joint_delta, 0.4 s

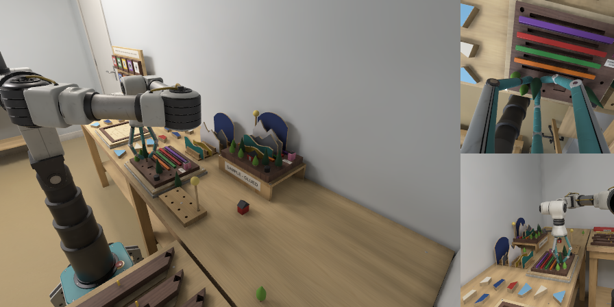R joints 87 46 -89 129 -93 88 12, 324 -89 69, -1 4 -100, -32 -95 -4, 20, tips 0 -17 199, 13 7 199, -15 9 199. Torso joints 378. Base. Camera 31 -996 554, 56 67 -48, 76 -65 -2

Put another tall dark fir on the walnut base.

R488506495501486489496485t500514496i480488492m519489493 B500500500
